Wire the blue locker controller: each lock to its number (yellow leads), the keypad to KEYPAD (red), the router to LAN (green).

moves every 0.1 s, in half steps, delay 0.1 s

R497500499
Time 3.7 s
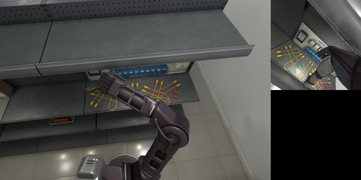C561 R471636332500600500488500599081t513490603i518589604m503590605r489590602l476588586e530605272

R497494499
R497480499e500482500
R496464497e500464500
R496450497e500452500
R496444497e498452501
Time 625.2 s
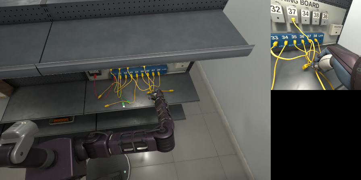C561 R532713364452577541554490583000t511536605i518540605m503542607r489538602l477540592e527642276

R507488496509482513500
R505490497507488510500
R504494498504492507500
R501496497
hold
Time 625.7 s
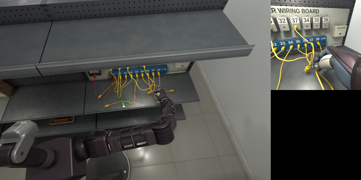C561 R533711364442571539546490588000t511536605i518540605m503542607r489538602l477540592e526641280

hold
hold
R493498499497502495500
R486498498495504491500
R478496498490506485500
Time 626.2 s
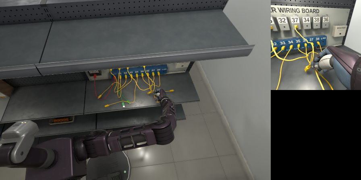C561 R532711363444573539547490588000t511536605i518540605m503542607r489538602l477540592e526640279

R473496496485506481500
R466494495483508475500
R459494494481510472500
R455492492478510471500
R456492489478506471500
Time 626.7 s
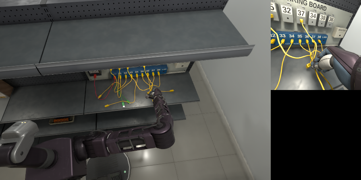C561 R526710362461587532551492585000t511536605i518540605m503542607r489538602l477540592e525636275

R458494488480502474500
R460496487480500479500
R460496487480498479500
R460496487481496481500
R462494488483494484500
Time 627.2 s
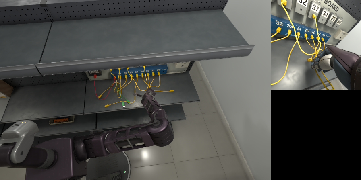C561 R516709358483598514550496586000t511536605i518540605m503542607r489538602l477540592e522628278

R468496490486496487500
R476496492490496489500
R481498494492498493500
R488498495
hold
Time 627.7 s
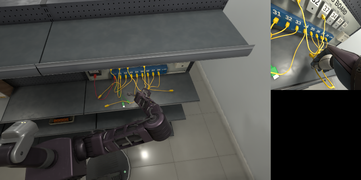C561 R511709356491599505548500588000t511536605i518540605m503542607r489538602l477540592e520625281

hold
hold
hold
hold
Re512520489
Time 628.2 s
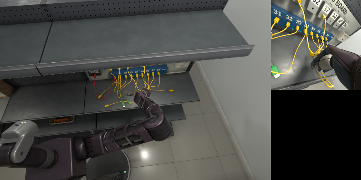C561 R511709356491599505548500588000t511536605i518540605m503542607r489538602l477540592e520625281

Re522538477
Re526550473
Re524552476
Re521552480
R496500502499500498500e519552484
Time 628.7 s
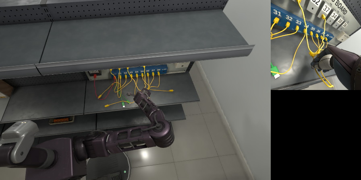C561 R511709356490599505548500588000t511536605i518540605m503542607r489538602l477540592e524634276

Re517552485
Re513548486
Re512548485
Re511548486
Re508544489
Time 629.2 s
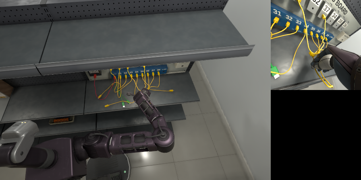C561 R511709356491599505548500588000t511536605i518540605m503542607r489538602l477540592e528646272

R497498499e506542490
Re503534494
hold
hold
hold
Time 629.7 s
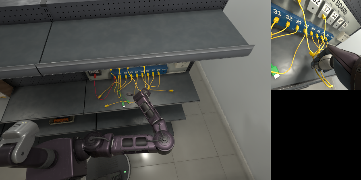C561 R511709356491599505548500588000t511536605i518540605m503542607r489538602l477540592e529655271

hold
B499497500
B498489500
B495476500
B492464500
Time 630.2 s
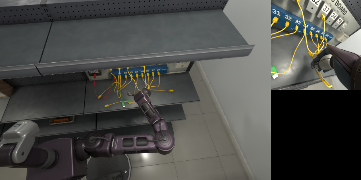C561 R513708356491600505548500588000t511536605i518540605m503542607r489538602l477540592e531655271

B490456500
B490454500
B491457499
B493464499
B495476500
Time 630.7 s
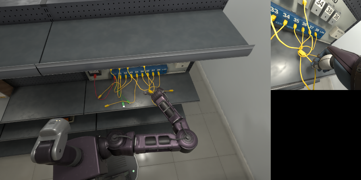C561 R539709358491599505548500587000t511536605i518540605m503542607r489538602l477540592e557655272

B498489500
hold
hold
hold
hold
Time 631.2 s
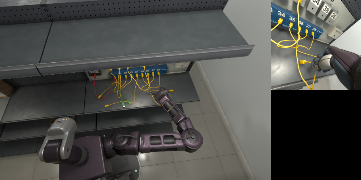C561 R540708358491599505548500588000t511536605i518540605m503542607r489538602l477540592e559655273

hold
hold
hold
hold
hold
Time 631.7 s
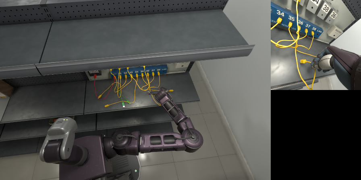C561 R541709358491599505548500588000t511536605i518540605m503542607r489538602l477540592e559655273

hold
hold
hold
hold
hold
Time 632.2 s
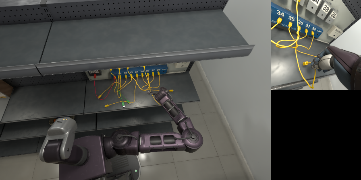C561 R541709358491599505548500588000t511536605i518540605m503542607r489538602l477540592e560655273

hold
hold
hold
hold
R498494501501496502500
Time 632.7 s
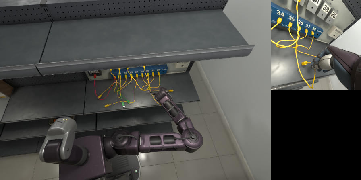C561 R541709358491599505548500588000t511536605i518540605m503542607r489538602l477540592e560655273

R498488501502490504500
R500478500503484505500
R499472498504478507500
R499468498503470510500
R499466498504464512500
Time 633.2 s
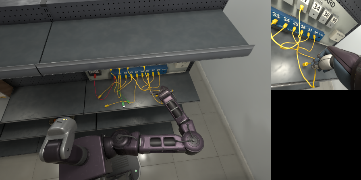C561 R541703358485599505534500594000t511536605i518540605m503542607r489538602l477540592e559654269

R496468497505462513500
R492476497504460512500
R487486496503460510500
R484494495500458509500
R479502495500458509500
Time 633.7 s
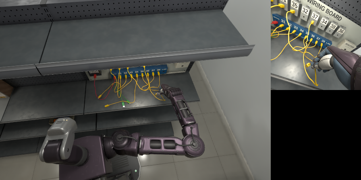C561 R539698357474597500500500600000t511536605i518540605m503542607r489538602l477540592e559655267

R478508496499460507500
R473516496499460507500
R470520498498460505500
R468524499497460504500
R466528500497462504500
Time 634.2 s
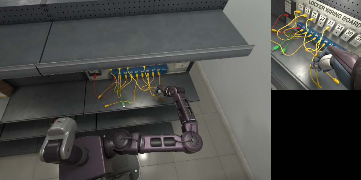C561 R533702356470595489466500594000t511536605i518540605m503542607r489538602l477540592e560659273

R469528500497466504500
R473524500499472503500
R479518499498478501500
R482514500498484501500
R489508501500492500500
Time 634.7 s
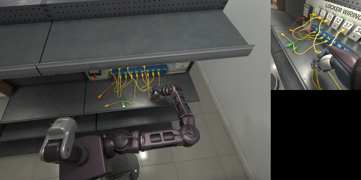C561 R528708355471594481446500584000t511536605i518540605m503542607r489538602l477540592e559661279

R496502500500496500500
hold
R497498499
hold
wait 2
R499492498501502502500
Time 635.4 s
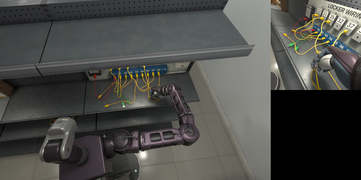C561 R527708355472594481443500582000t511536605i518540605m503542607r489538602l477540592e559661280

R503484496502502504500
R506472495505502506500
R508464494506502508500e503508480
R507454492508502511500
R501450488509502513500
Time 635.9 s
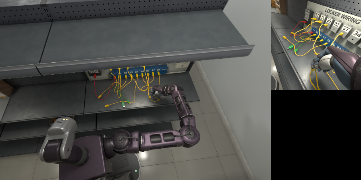C561 R529702354467593484445494583000t511536605i518540605m503542607r489538602l477540592e560662276

R486450487507502514500
R473458487505502513500
R458470488499502512500
R447484489495500512500
R444504493491498509500
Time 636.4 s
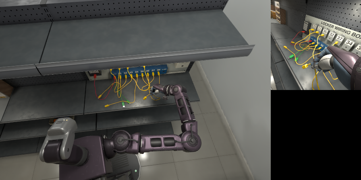C561 R523692351456589489448485584000t511536605i518540605m503542607r489538602l477540592e560662272

R452522498490496503500
R464542505490494498500
R478552509490494494500
R496556513491496491500
R509552513493498490500
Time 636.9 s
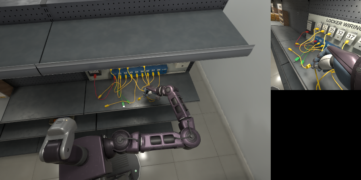C561 R514700351457588479444492583000t511536605i518540605m503542607r489538602l477540592e560661278

R520542512495500491500
R522530511497500490500
R520520508498500492500
R514512506497500495500
R506506503
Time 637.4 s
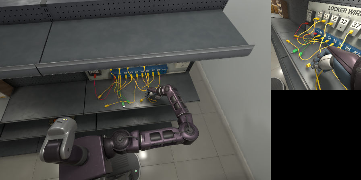C561 R519709354463590476444499583000t511536605i518540605m503542607r489538602l477540592e559661282

hold
hold
hold
hold
hold
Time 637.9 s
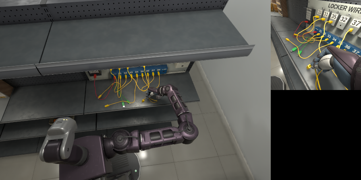C561 R521710355464590475444500583000t511536605i518540605m503542607r489538602l477540592e559661282

hold
hold
R500502500
R504508500502502499500
R507514501501504497500
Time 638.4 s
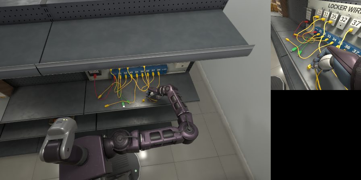C561 R521710355464590475444500583000t511536605i518540605m503542607r489538602l477540592e559661282

R513520502499504498500
R516524505499506498500
R522528507499508498500
R526528507501508497500
R528524506501506497500
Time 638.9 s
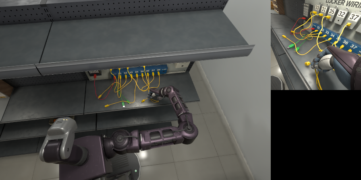C561 R525715356464590477448501585000t511536605i518540605m503542607r489538602l477540592e559662283

R529524508500506496500
R529524508502508495500
R527524509501508493500
R527526509501506493500
R525526509502506490500
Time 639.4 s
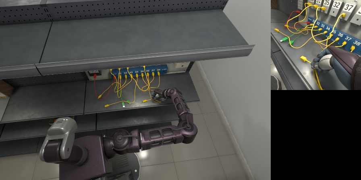C561 R533722358466592480454502589000t511536605i518540605m503542607r489538602l477540592e559662284

R523528509501508488500
R524526508502508486500
R524524508502506486500
R524518508503506485500
R522514507502506487500
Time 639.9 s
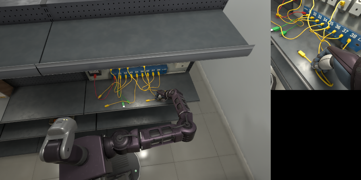C561 R540729360474595483459506591000t511536605i518540605m503542607r489538602l477540592e559662286

R516510505502506490500
R511508503501504493500
R504502503502502495500t502511496i499498499m500498497r500505500l499504500
Rt502496499i500509501m500508498r499510501l498512501
Rt501486499i500515501m500514498r499516501l499520501
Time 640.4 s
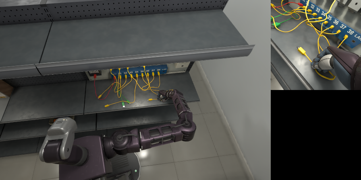C561 R544731361481597485463507593000t511537605i518541605m503543607r489540602l476542592e559662286

Rt501482500i500516501m501514499r500515500l500513500
Rt500485500i499513500m501512500r501511499l501507499
Rt500494500i499509499m501507499r500509499l502503499
Ri499506499r501504500
Rr500501500
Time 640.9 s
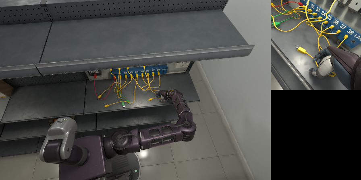C561 R544731361481597485463507593027t512520605i518559605m504561605r489558602l477558592e559662286

Ri500502500l500501500
Ri500501500m500498500r500499500
Ri500499500m500497500
Rm500496501
Ri500498501m500496501
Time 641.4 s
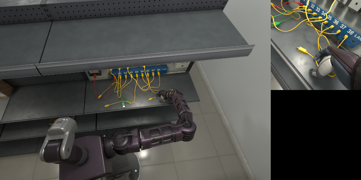C561 R544731361481597485463507593028t512520605i517560605m504561605r490558602l477560592e559662286

Rm499496501
R497496499m499497500
R499490498m500497499
R499484498
R500476500
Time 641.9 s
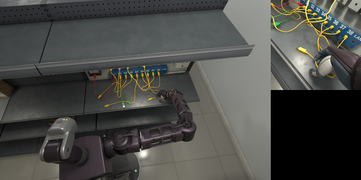C561 R544731361481597485463507593025t512520605i517557605m503558606r490558602l477560592e559662286

R500470500i500501500
R501464502e503502489
R505464502502504499500e503502489
R509464504504506500500e502502487
R512466505506508499500
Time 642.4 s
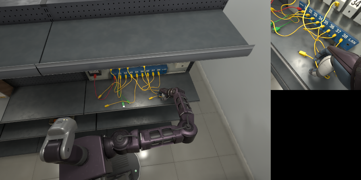C561 R546723362481597486464506593024t512520605i517557605m503557605r490558602l477560592e559662283

R514466506508510498500
R514470506506508499500
R513474507506508499500
R510482506
R506486503502504499500
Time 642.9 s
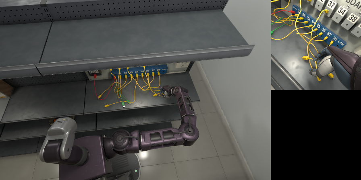C561 R549716364481598493470501596024t512520605i517557605m503557605r490558602l477560592e559661280

R503492501502502499500
Ri501501500m499500500
Ri501500500m500501500
Ri500499500
hold
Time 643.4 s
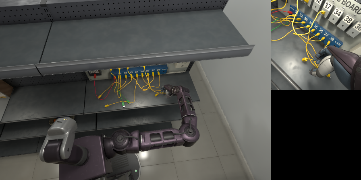C561 R551714364481598494472500596024t512521605i518558605m503557605r490558602l477560592e559661280

hold
hold
hold
hold
R503496505i500501500m500501500
R513494511502502499500
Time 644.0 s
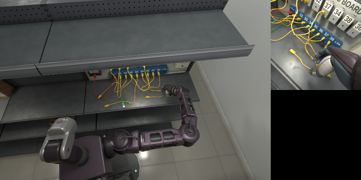C561 R551714364481598494472500596024t512521605i518557605m503557605r490558602l477560592e559661280

R533504524506506499500
R554518535510510497500
R570526547511516494500
R578526554511520490500
R566520549507522487500
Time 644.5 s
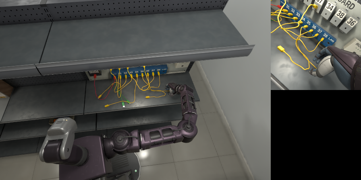C561 R563717373483598502480495598025t512521605i518558605m503558605r490558602l477560592e558663289

R549514538503520489500
R530510523503516492500
R516510514501512493500
R506508508
R502506504
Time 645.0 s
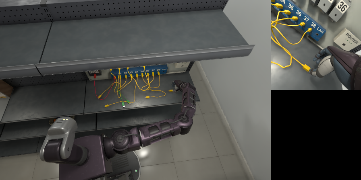C561 R573721380490599506493493600025t512521605i518558605m503558605r490558602l477560592e556664295

R498504501
R496502500
hold
hold
R497500499
hold
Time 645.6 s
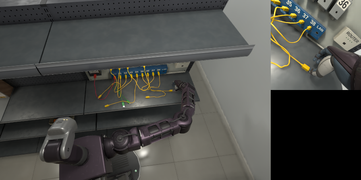C561 R574722381491599506494493600025t512521605i518558605m503558605r490558602l477560592e556664296

hold
hold
R492510497
R487520498
R486528498
R487528500
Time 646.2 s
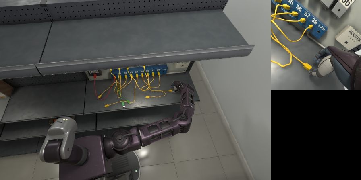C561 R573725381491599506494493600025t512521605i518558605m503558605r490558602l477560592e556664296

R488528499
R490524498
R493520499
R495516498
R496508500
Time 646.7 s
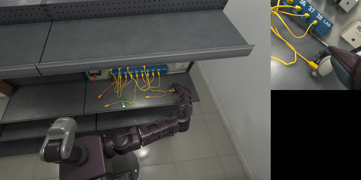C561 R571732381491599506494493600025t512521605i518558605m503558605r490558602l477560592e555665298

R496504500
hold
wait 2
Rt500505500i500495500m500495500r500495500l500495500
hold
Ri500495500r500495500l500495500
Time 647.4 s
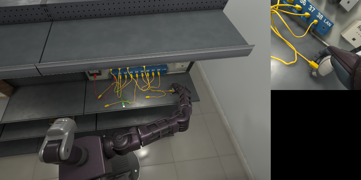C561 R571732381491599506494493600022t512521605i518556605m503556605r490556602l477558592e555665298

Rt500505500i500495500m500495500r500495500l500494500
Rt500505500i500495500m500495500r500495500l500494500
Rt500505500i500495500m500495500r500495500l500494500
Rt500506500i500494500m500495500r500495500l500494500
Rt500502500i500498500m500499500r500495500
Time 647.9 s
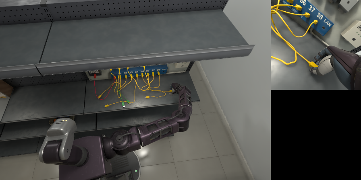C561 R571732381491599506494493600012t512525605i518550606m503550605r490548602l477549592e555665298

Rt501509497i500496498m500499499
R496506500t502516494i499493496m500497498
Rt502521492i499490496m500496498
Rt502519493r500497499
Rm500495498
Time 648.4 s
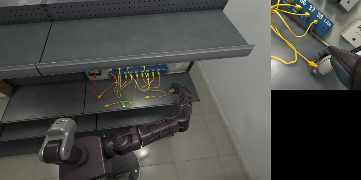C561 R571732381491599506494493600009t513528604i517549605m503549605r489545602l477545592e555665298

Ri500489496
hold
hold
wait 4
R502502504500502500500t500518494m501495498r501497499
R509498504500506500500
